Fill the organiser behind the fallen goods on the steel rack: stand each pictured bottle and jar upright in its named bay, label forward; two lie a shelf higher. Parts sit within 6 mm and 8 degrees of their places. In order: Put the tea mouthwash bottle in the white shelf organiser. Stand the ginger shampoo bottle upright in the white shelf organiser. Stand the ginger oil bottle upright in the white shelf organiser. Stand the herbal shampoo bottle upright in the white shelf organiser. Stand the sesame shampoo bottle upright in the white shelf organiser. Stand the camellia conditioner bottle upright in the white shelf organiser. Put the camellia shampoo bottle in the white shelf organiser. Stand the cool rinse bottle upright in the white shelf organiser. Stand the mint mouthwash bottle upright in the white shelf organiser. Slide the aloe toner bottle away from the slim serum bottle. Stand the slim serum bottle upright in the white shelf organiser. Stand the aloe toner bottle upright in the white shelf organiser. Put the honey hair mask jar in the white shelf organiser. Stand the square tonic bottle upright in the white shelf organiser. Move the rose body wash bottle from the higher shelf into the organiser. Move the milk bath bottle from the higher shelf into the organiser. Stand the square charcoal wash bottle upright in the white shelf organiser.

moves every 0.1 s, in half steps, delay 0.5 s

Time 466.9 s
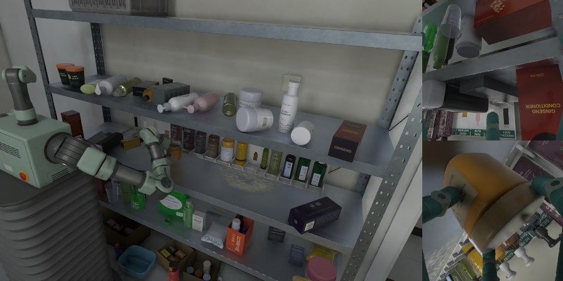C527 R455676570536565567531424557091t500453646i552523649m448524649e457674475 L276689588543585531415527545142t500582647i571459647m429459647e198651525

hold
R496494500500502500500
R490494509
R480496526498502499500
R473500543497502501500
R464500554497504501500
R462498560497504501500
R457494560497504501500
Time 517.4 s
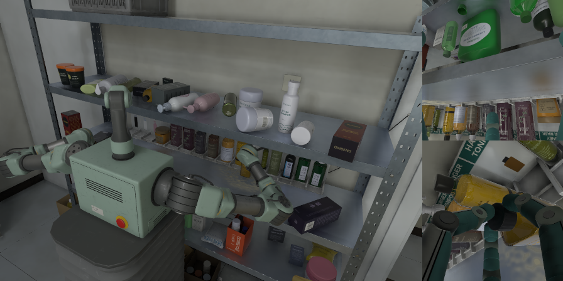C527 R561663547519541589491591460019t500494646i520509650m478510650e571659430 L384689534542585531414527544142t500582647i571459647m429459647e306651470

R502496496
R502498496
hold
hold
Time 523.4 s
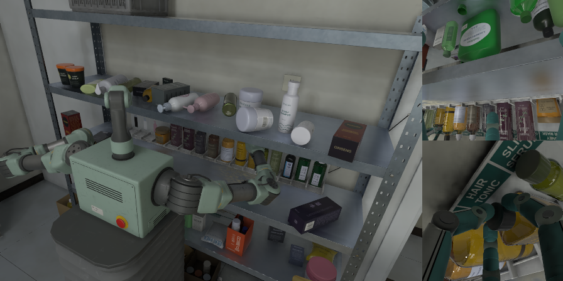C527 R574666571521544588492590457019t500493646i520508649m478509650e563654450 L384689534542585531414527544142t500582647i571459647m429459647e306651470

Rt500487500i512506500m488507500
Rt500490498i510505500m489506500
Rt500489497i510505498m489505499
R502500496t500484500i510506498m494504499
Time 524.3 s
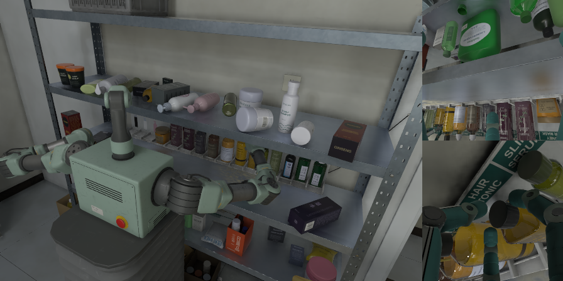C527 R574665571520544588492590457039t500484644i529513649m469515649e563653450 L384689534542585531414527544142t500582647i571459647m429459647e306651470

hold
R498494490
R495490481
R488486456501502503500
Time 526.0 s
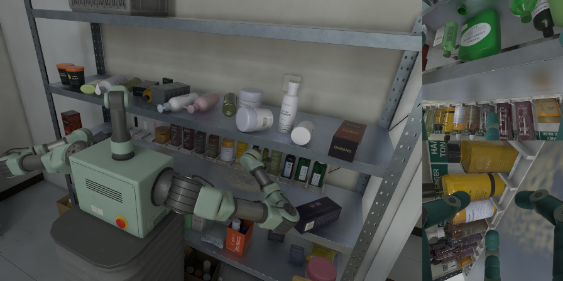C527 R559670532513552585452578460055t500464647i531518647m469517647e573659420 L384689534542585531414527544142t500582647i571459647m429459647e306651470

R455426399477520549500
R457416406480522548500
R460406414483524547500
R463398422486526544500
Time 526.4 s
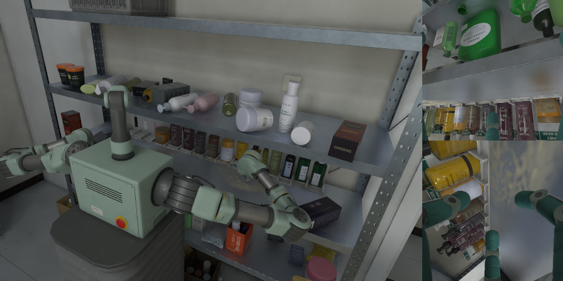C527 R550667510503562578425553460055t500464647i531518647m469517647e577652406 L384689534542585531414527544142t500582647i571459647m429459647e306651470

R467388430489530541500
R470382438495532539500
R476378444502534536500
R480376450508536534500
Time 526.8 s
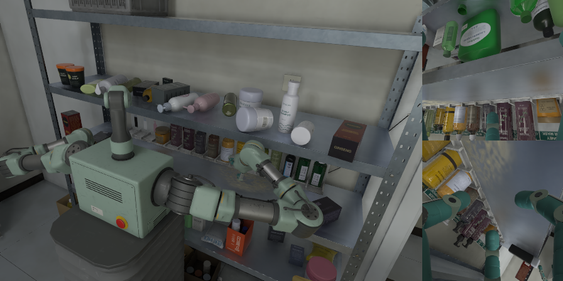C527 R541654493493571570409524467055t500464647i531518647m469517647e580639396 L384689534542585531414527544142t500582647i571459647m429459647e306651470

R486372455514538530500
R491370459516542528500
R498370464521544528500
R500372468523546527500
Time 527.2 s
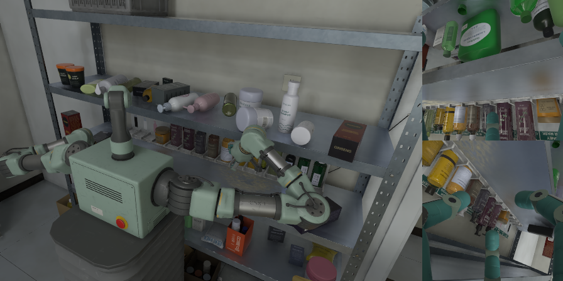C527 R536635480488572568401499484055t500464647i531518647m469517647e580627392 L384689534542585531414527544142t500582647i571459647m429459647e306651470

R503378471526544526500
R504390474525540523500
R504416480520530519500
R504444486514522512500
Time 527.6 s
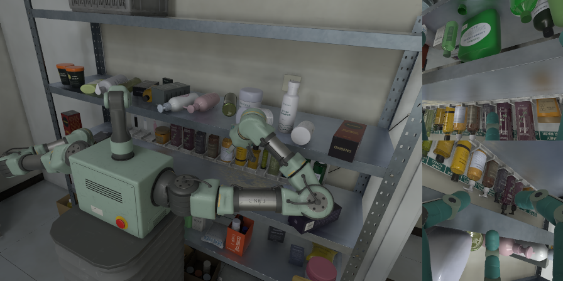C527 R534609472495563577403479511055t500464647i531518647m469517647e580614391 L384689534542585531414527544142t500582647i571459647m429459647e306651471

R501470492
hold
hold
hold
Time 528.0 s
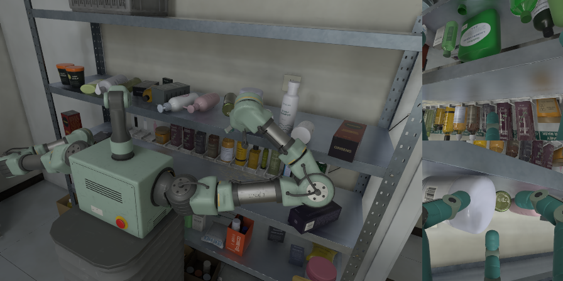C527 R535591468506552585411464529055t500464647i531518647m469517647e578606392 L384689534542585531414527544142t500582647i571459647m429459647e306651471

hold
hold
hold
R499500497
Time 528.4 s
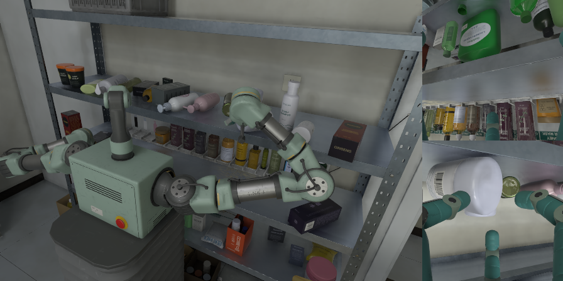C527 R535586468510549587415459533055t500464647i531518647m469517647e577601392 L384689534542585531414527544142t500582647i571459647m429459647e306651471

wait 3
R499496497 L499496497
R499488497e500490504 L499486497e499488502
R499470497e501474503 L499470497e501472503
R499454497e501458503 L501454498e501456503
R499446497e500448500 L501446498e501446503
R500450496e501450498 L499450497e500446500
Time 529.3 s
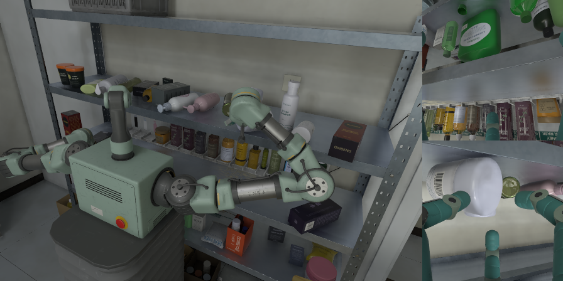C527 R535586468510549587415459533055t500464647i531518647m469517647e577602392 L384689534542585531414527544142t500582647i571459647m429459647e306651471

R500462496e501464498 L499462497e500460500
hold
hold
hold
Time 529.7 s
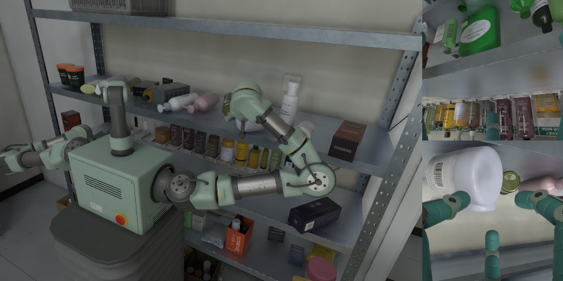C527 R535580468510549587415459533055t500464647i531518647m469517647e577598393 L384683534542585531414527544142t500582647i571459647m429459647e306647471

hold
hold
hold
B500501500
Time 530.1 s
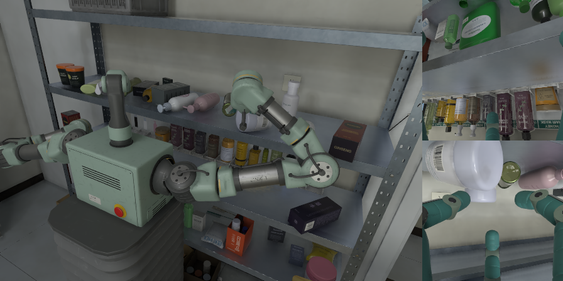C527 R535575467510549587415459533055t500464647i531518647m469517647e577590392 L384678534542585531414527544142t500582647i571459647m429459647e306639471

B500508500
B500519500
B500531500
B501541500
B501549499
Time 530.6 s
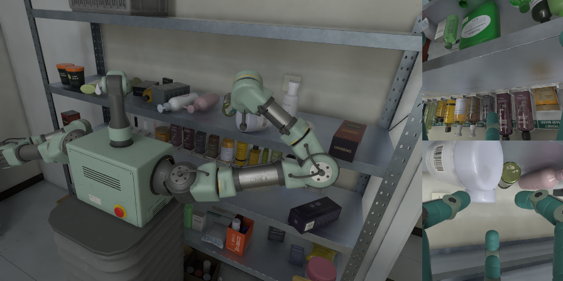C527 R535575468510549587415459533055t500464647i531518647m469517647e577590392 L384678534542585531414527544142t500582647i571459647m429459647e306640471

B501554499
R498498499 B501557500
B501558500
B500555499
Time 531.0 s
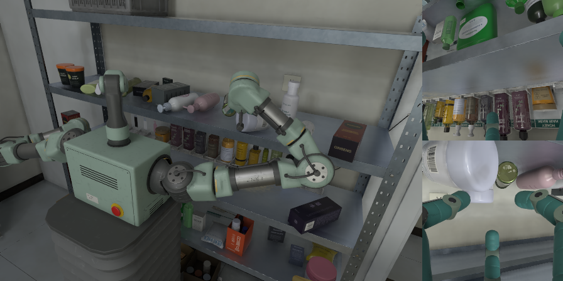C527 R531575470510548587415458533055t500464647i531518647m469517647e571590396 L379677536542585531414526544142t500582647i571459647m429459647e300640474

B500550499
B501544500
B501535500
B500524500
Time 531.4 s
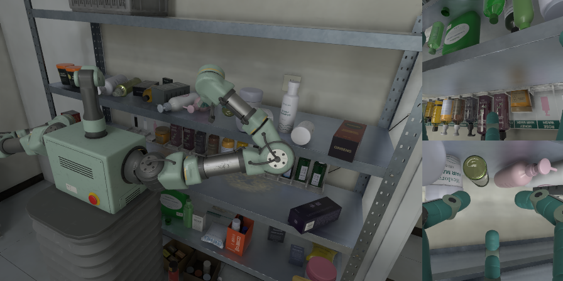C527 R507575482510549587415459533055t500464647i531518647m469517647e550590406 L357678548543585531414527544142t500582647i571459647m429459647e280640484

B500512500
hold
hold
hold
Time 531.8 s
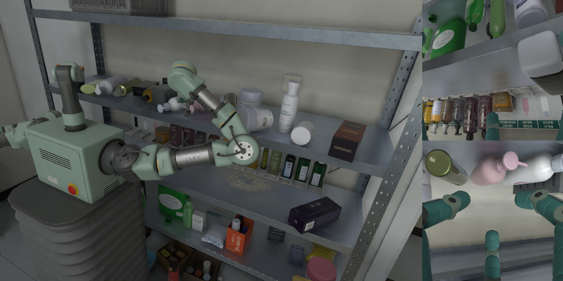C527 R487575491510549587415459533055t500464647i531518647m469517647e531591415 L337678558543585531415527544142t500582647i571459647m429459647e260640495

hold
hold
hold
hold
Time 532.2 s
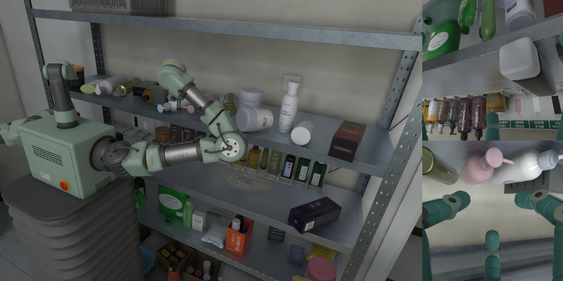C527 R482575495510549587415459533055t500464647i531518647m469517647e525591418 L331678561543585531415527544142t500582647i571459647m429459647e254639498

hold
hold
R504500495i501500500m499501500
R506500507497498503500t500491500i508505500m492505500
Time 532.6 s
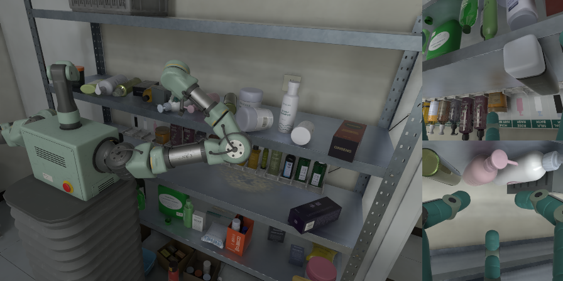C527 R483575494510549587415459533055t500464647i531518647m469517647e525590419 L332677561542585531414526544142t500582647i571459647m429459647e254640498

R508502523492496510500t500483500i515509500m485509500
R517508553485492520500t500476500i521512500m479512500
R526514578478490528500t500479500i519511500m481511500
R536522600473486534500
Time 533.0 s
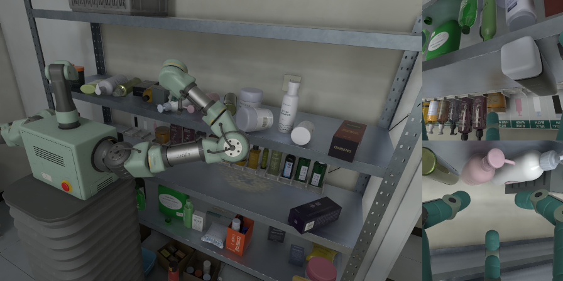C527 R482575494510549587415459533055t500464647i531518647m469517647e525590419 L332678561543585531414527544142t500582647i571459647m429459647e254640498

R541526610469486537500
R543530611468486536500t500498500
R540530608469486533500
R538528600471486527500
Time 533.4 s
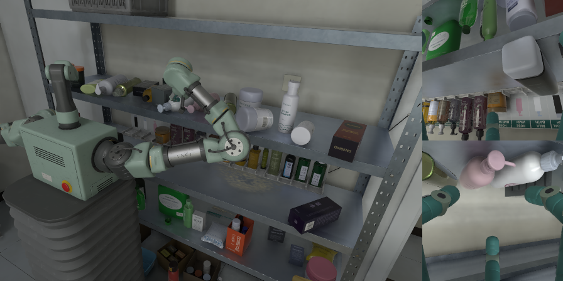C527 R484576498506553585417456533086t500448647i544526647m456525647e525591422 L332678561542585531414527544142t500582647i571459647m429459647e254640498

R535526593472486521500
R530522584472488514500
R526518574475490509500
R518510555481492503500
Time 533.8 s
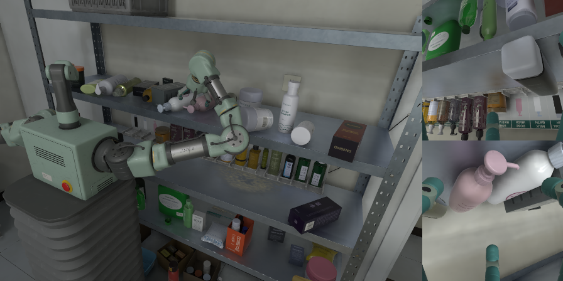C527 R490581517485567573425445536113t500435647i556532647m444532647e526593436 L332678561542585531414527544142t500582647i571459647m429459647e254640498

R511506535487496501500
R507502514494498500500
R504498502
hold
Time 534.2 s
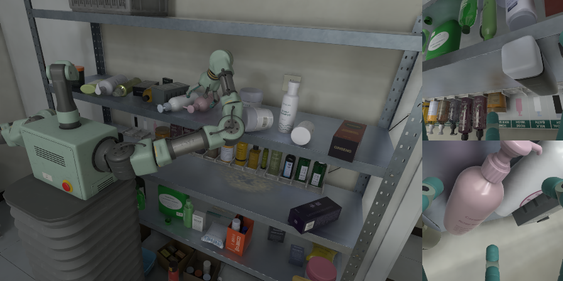C527 R497587536467577555430441541113t500435647i556532647m444532647e521591457 L332678561542585531414527544142t500582647i571459647m429459647e254640497

hold
hold
hold
hold
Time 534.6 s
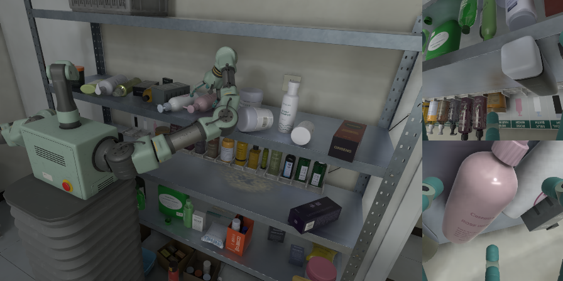C527 R499589543465581547429444543113t500435647i556532647m444532647e518588463 L332678561542585531414527544142t500582647i571459647m429459647e254640497

R500498504498500499500
R501502513496498500500
R504510528491494501500
R504520538490494502500
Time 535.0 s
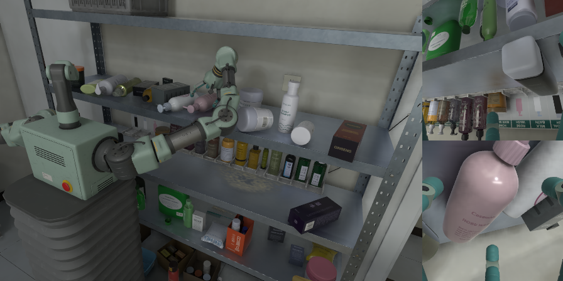C527 R499588543465581547429444543113t500435647i556532647m444532647e518588463 L332678561542585531414527544142t500582647i571459647m429459647e254640497

R504528538490494502500
R503532529492494503500
R502526516
R500516504498498504500
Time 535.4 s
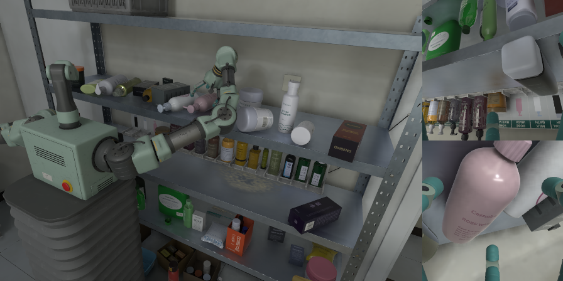C527 R499589545464582546429445543113t500435647i556532647m444532647e517588464 L332678561542585531414527544142t500582647i571459647m429459647e254640497

R498506499
hold
hold
hold
